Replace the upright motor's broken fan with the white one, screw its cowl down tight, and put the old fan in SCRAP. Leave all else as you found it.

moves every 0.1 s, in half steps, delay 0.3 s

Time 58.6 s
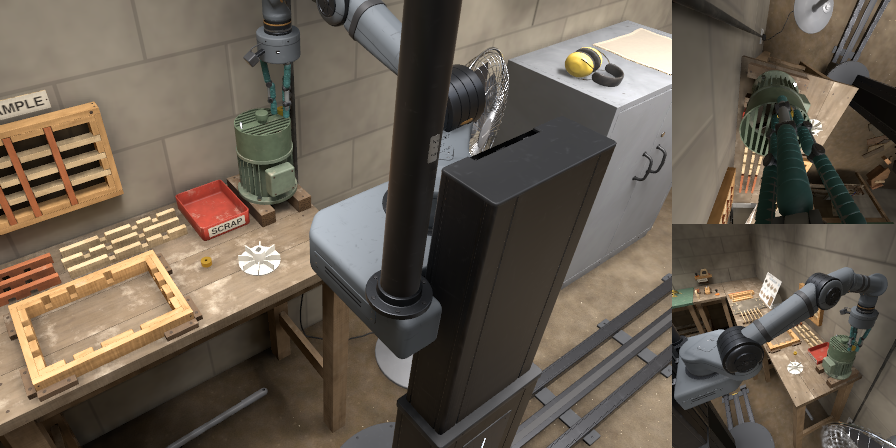C539 R462665561499600500596501527025e501582517

R502500499501380497500
R502500499501382497500
R502500499501384497500e497498499
R502500499501382497500
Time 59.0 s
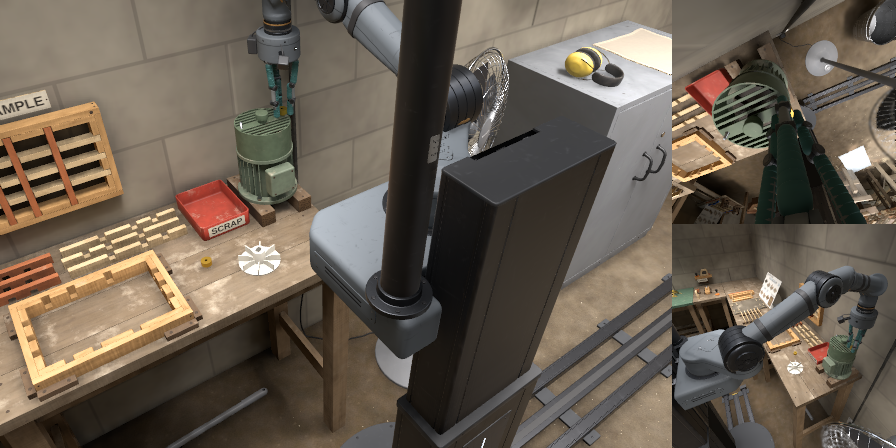C539 R462665561499600500539500592025e500581517

R502500499501382497500
R502500499501382497500
R502500499501382497508
R502500499501382497500e498498496
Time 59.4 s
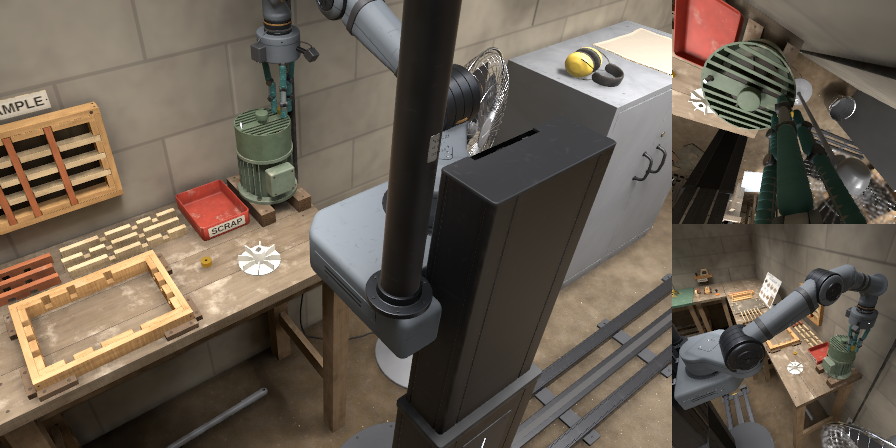C539 R462665562499600500453500588025e500580517

R502500499502390499500
R502500499502432499500
hold
hold
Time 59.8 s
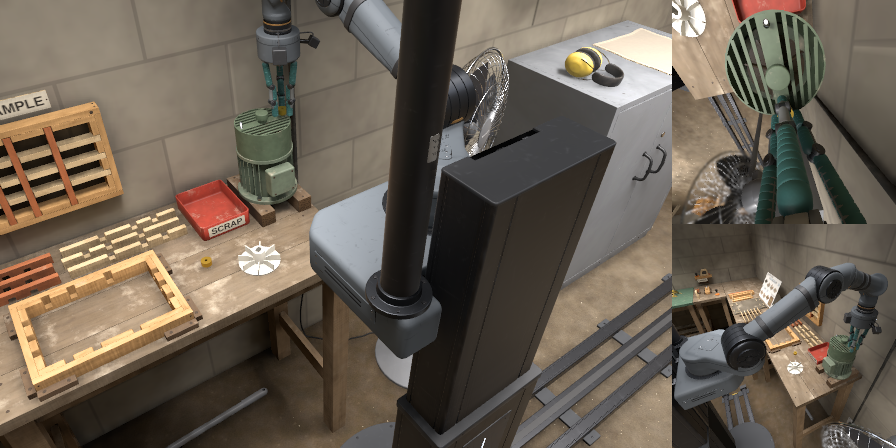C539 R462665562500600500402500519025e499579517

R502500499500500500500
hold
hold
R502500499500550500510
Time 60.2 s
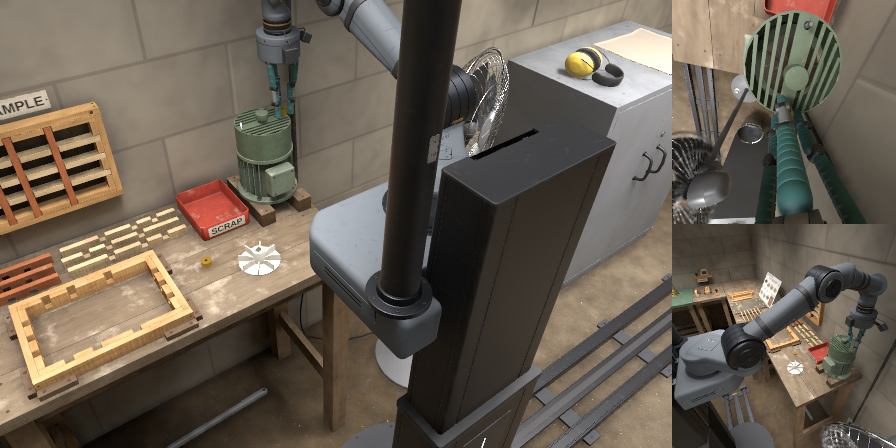C539 R462665562500600501400500499025e499578517

R502500499498602501507e502510504
R502500499498620501500
R500500500501618502500
R497500499501618502500
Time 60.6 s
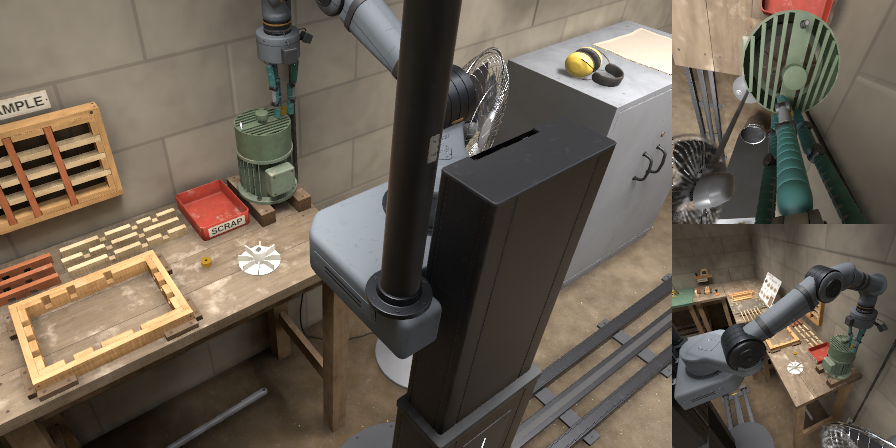C539 R462665561500600500403500524028e500579517

R497500499500618500500
R501500502500618500500e501512502
R501500502501618502500
R501500502499616503500
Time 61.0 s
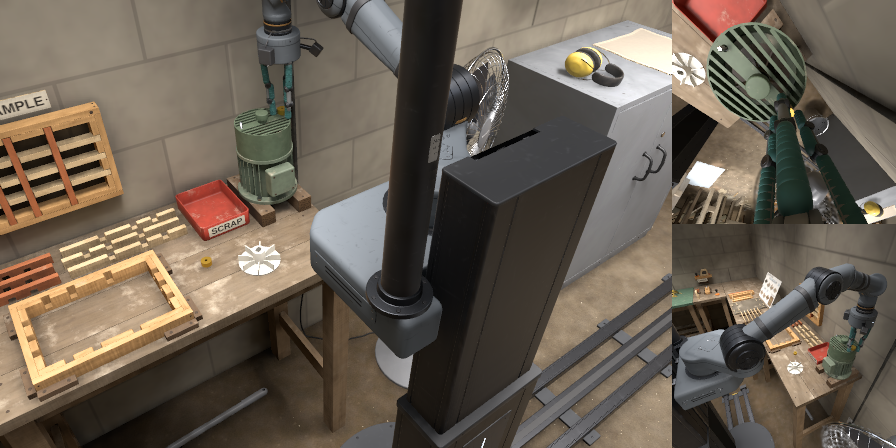C539 R462665561500600500459500591032e500579517

R499500498499616503500
R499500498500618500500e502510499
R499500498500618500500
R501500502501618502500
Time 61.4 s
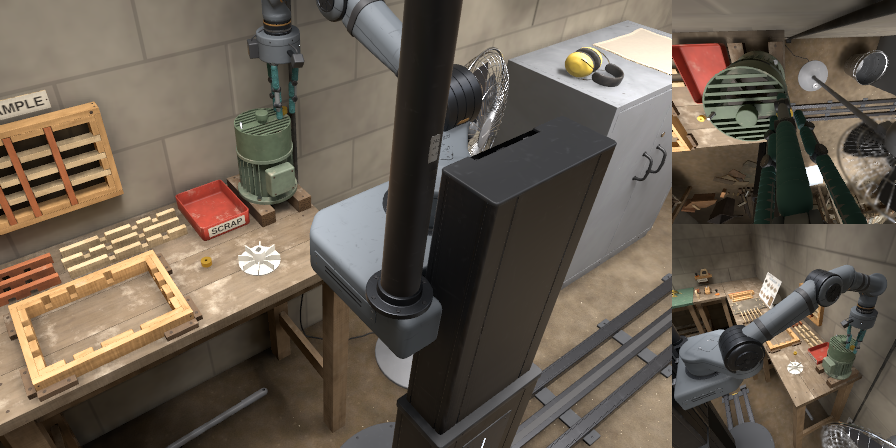C539 R463665562500600500545500589032e500581517

R499500503501618502500
R500500500501618502500
R500500500501618502500e504512500
R500500500501616502500
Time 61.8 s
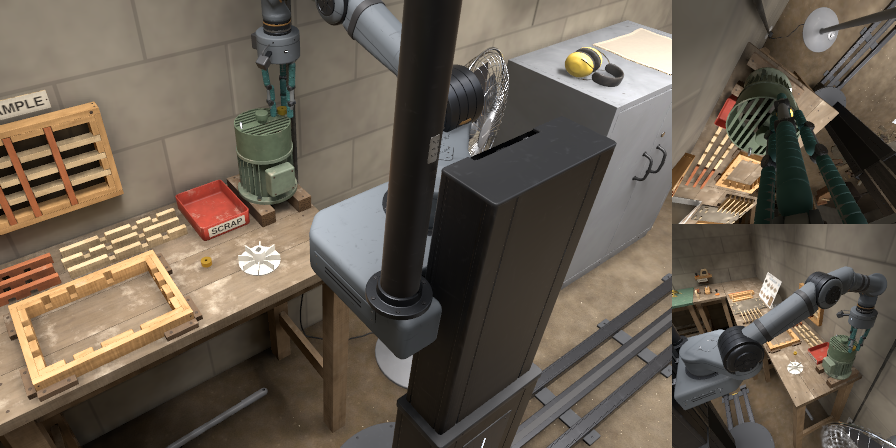C539 R462665561500600500598500520032e500583517

R500500500498616501500
R500500500499618503500
R500500500501620502500e506516499
R500500500500618500500
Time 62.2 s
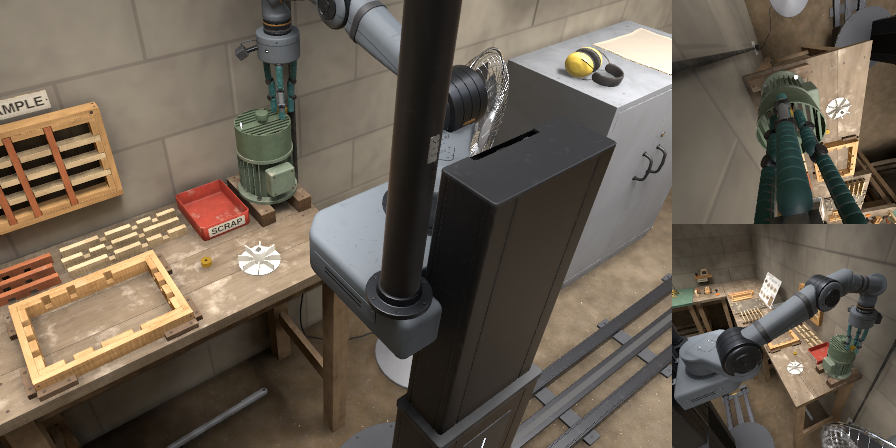C539 R462665561500600500577500436032e501585517

R500500500500616500496
R500502500500618500500
R500500500501600502487
R501498502501518502500
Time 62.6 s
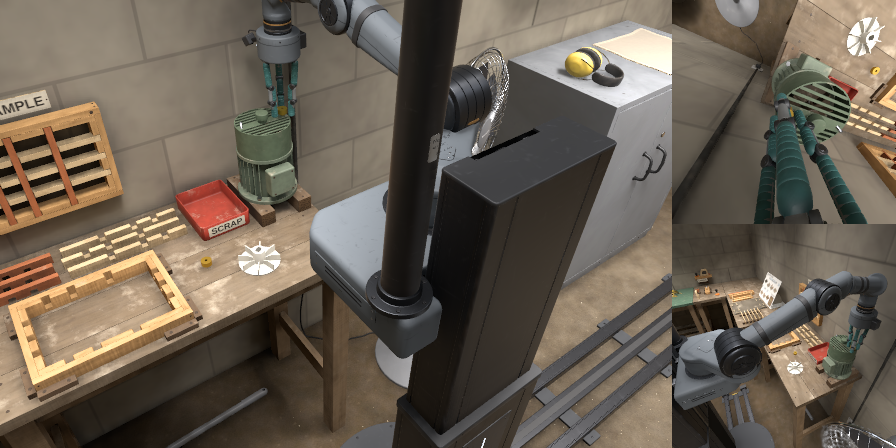C539 R462665561500600500497500400032e501588518

R500498500500430500500e500498500
R502500499499390498500
R502500499501382497500
R502498499501382497500
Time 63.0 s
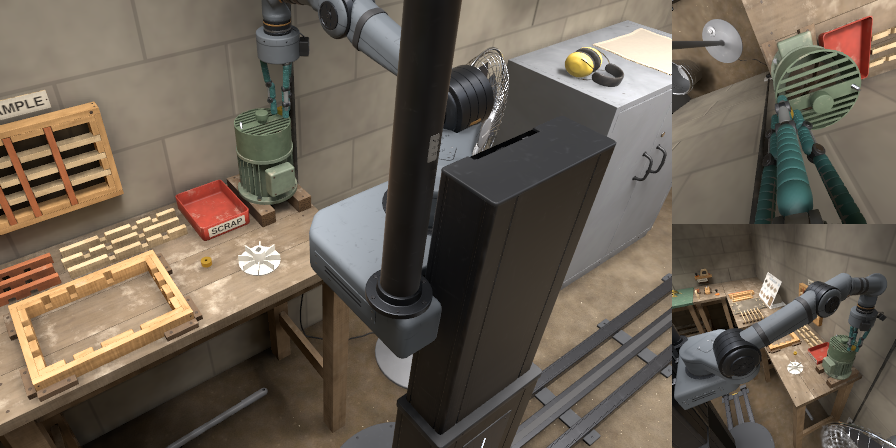C539 R462665561499600500461500408025e502589517

R502498499499382498500
R502498499499382498500
R502498499500382500500e502492499
R502498499500382500500
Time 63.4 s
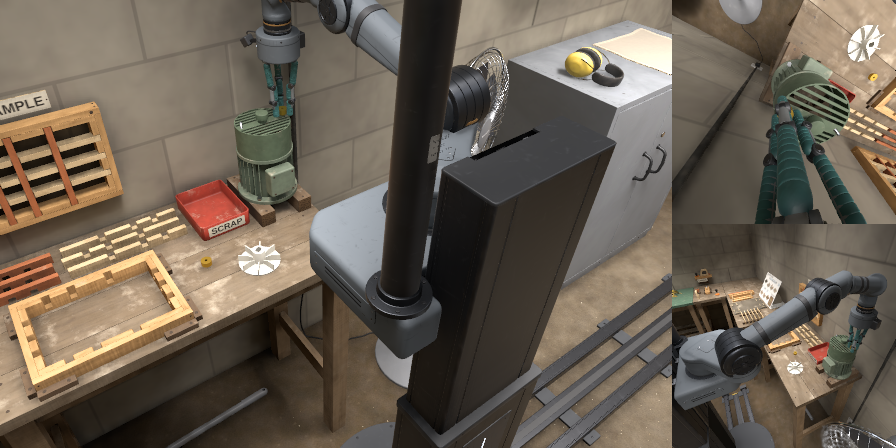C539 R462665561500600500556500417024e501585517

R502498499501382497500
R502498499501382497500
R502498499499382498500e498498501
R502498499499382498500
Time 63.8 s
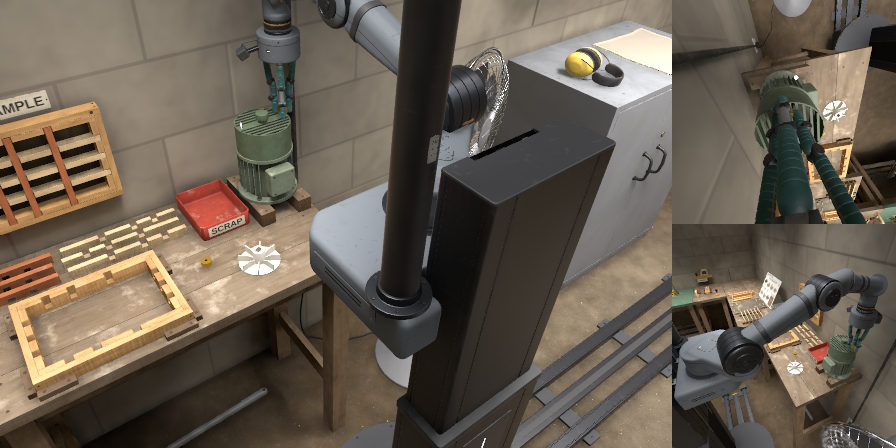C539 R462665561499600500598501481024e501583517

R502498499501382497500
R502498499501384497500
R502498499499384498500
R502498499499382498500
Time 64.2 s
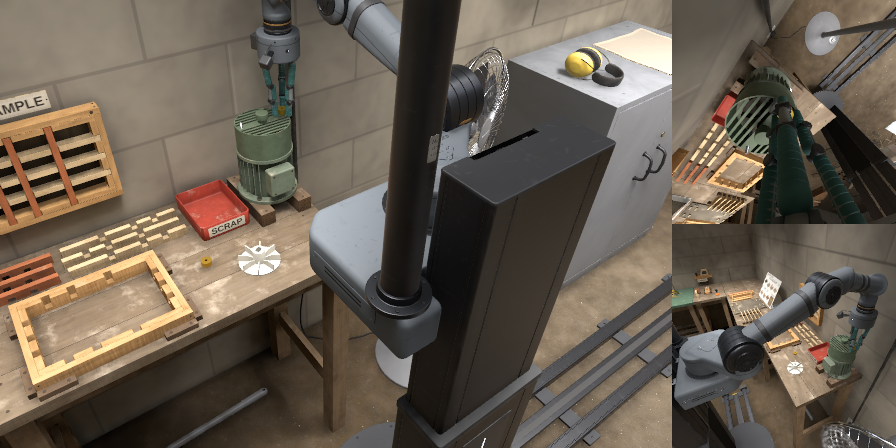C539 R462665562500600500575500566024e500582517

R502498499501380497500e497500499
R502498499501382497500
R502498499502384499500
R502498499502384499500
